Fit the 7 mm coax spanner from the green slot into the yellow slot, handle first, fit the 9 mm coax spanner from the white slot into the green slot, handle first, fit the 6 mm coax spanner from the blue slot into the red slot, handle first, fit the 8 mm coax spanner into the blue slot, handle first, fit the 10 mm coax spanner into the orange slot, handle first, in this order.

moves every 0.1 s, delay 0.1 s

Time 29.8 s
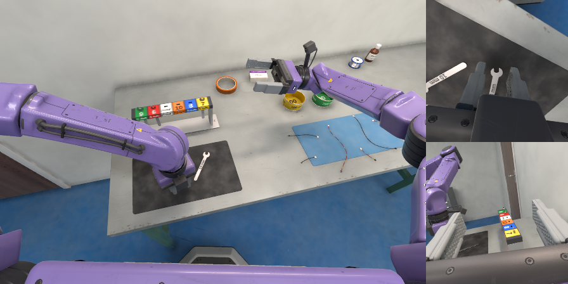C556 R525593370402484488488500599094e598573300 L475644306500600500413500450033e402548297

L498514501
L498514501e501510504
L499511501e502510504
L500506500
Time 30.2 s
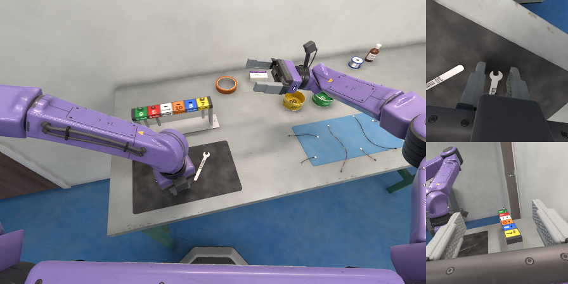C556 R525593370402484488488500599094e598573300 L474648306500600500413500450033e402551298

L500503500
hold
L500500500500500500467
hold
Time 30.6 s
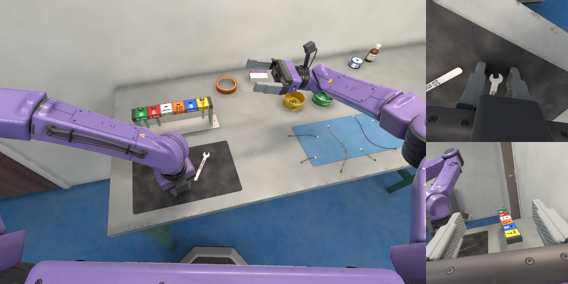C556 R525593370402484488488500599094e598573300 L474649306500600500413500450033e402552299

hold
hold
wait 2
L500494499
L501487500501499500500
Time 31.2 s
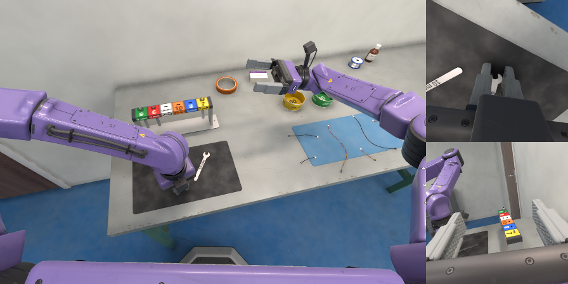C556 R525593370402484488488500599094e598573300 L474649306500600500413500450018e402552299

L506475506503492498500
L513466513506484495500
L523462523510474489500e498481490
L532464532513468484500e501484493
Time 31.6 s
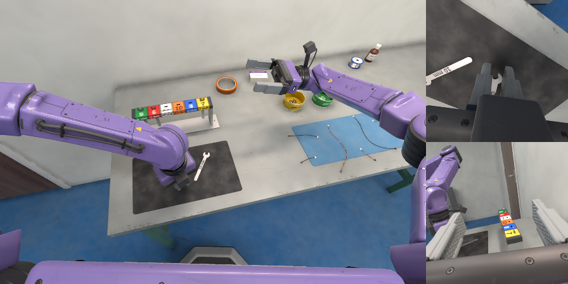C556 R525593370402484488488500599094e598573300 L478640310504600506421507439018e402546296

L538470539515465479500e503490497
L541474543517465476500e506494501
L542476544517466472500e506499503
L542474544516467470500e505504505
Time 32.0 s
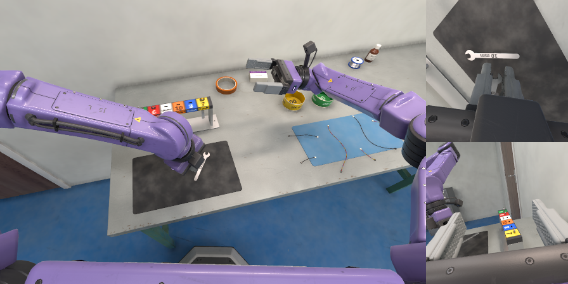C556 R525593370402484488488500599094e598573300 L490631323521594528454534418018e403543296

L541471542514468467500e503510506
L538468541513469466500e502516508
L534466539511469465500e501521509
L529465538510469464500
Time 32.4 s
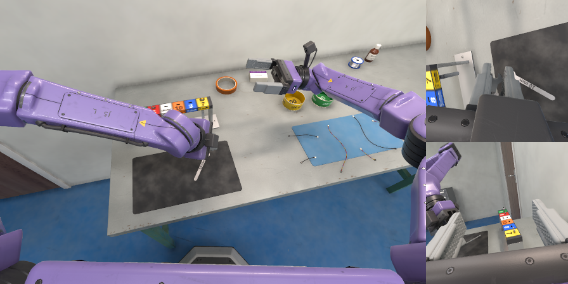C556 R525593370402484488488500599094e598573300 L502622336537577551500555417018e405547298

L523464536508468464500
L515465535507468465500
L506465535507467466500
L498467534507465467500
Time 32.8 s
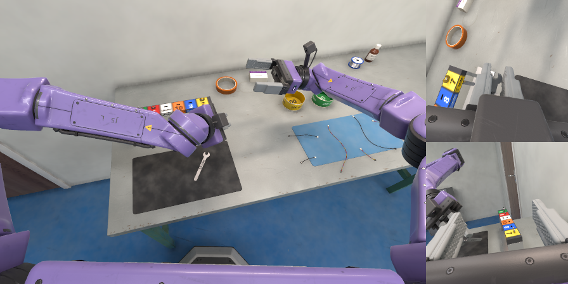C556 R525593370402484488488500599094e598573300 L507611347541557571549552430018e405554301

L489468533508464468500
L482468531508464469500e507523508
L475468528510464470500
L469467525512465471500
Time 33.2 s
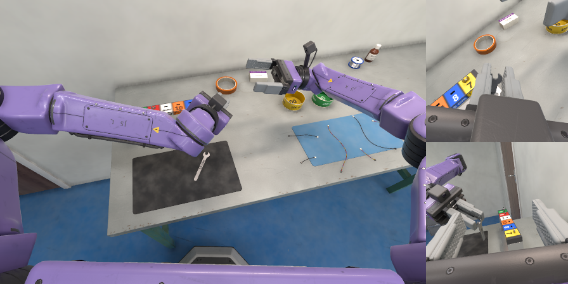C556 R525593370402484488488500599094e598573300 L503601358526539589586533460018e407561303

L463464521516465472500
L458461518519465474500
L453460516523465479500
L451464516525467484500e508527505
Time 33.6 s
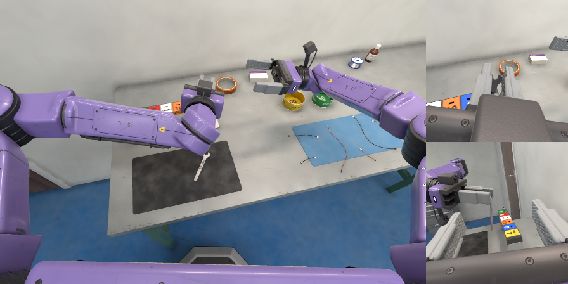C556 R525593370402484488488500599094e598573300 L490589364498517598600509500018e409566305

L460487518520475491500
L472512520513485496500
L485526516
L494527509
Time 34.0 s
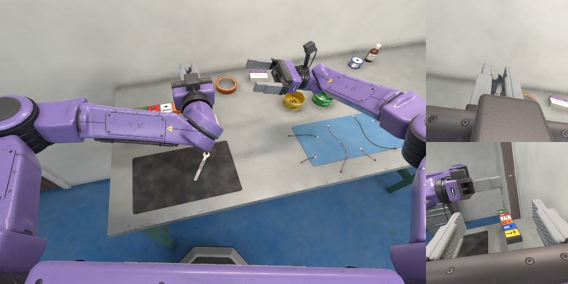C556 R525593370402484488488500599094e598573300 L480588370477500597597500523018e410573306

L498519503
L500512500
hold
hold
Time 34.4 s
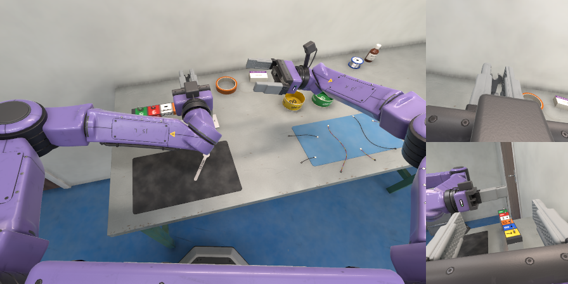C556 R525593370402484488488500599094e598573300 L479593370477500597597500523018e411575306

L500501500500499500500
hold
hold
hold
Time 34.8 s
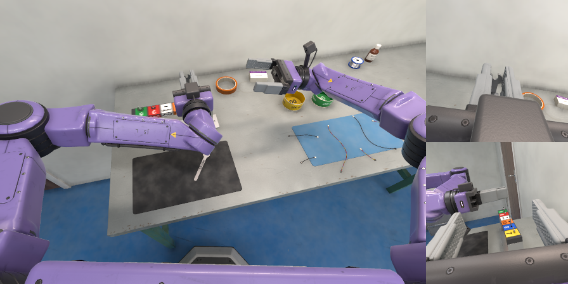C556 R525593370402484488488500599094e598573300 L479593370476500597597500524018e411576306

hold
L499502500
L499504500
L499505500
L500505500
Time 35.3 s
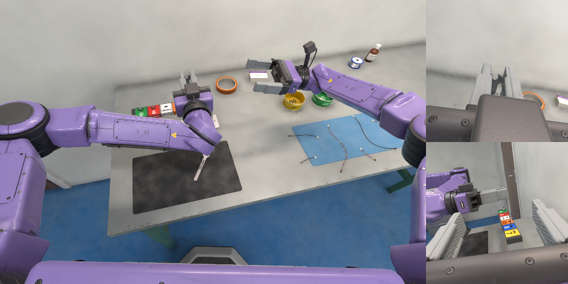C556 R525593370402484488488500599094e598573300 L479594370476500597597500524018e411576306

hold
L500502500
hold
hold
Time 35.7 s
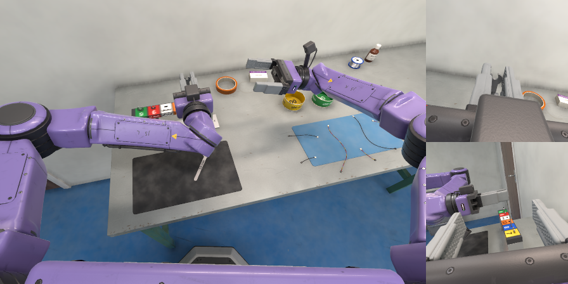C556 R525593370402484488488500599094e598573300 L479595371476500597597500524018e411576306

hold
L500506500
L500514500
L500529500
L500541500
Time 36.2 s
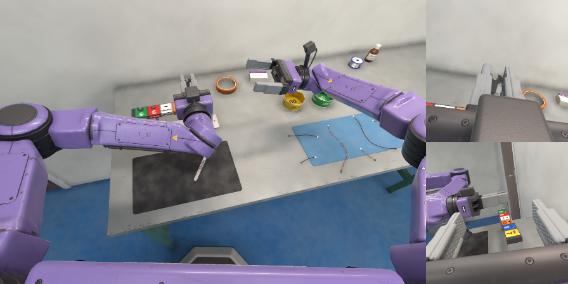C556 R525593370402484488488500599094e598573300 L479599371476500597597499524018e412578306

L500549500
L501548500
L500539500
L500527499
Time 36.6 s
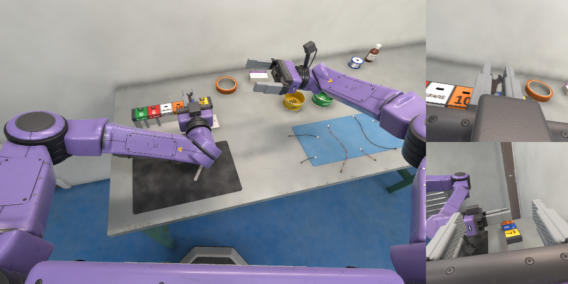C556 R525593370402484488488500599094e598573300 L479614371476500597597500524018e415584306

L500515499
hold
hold
hold
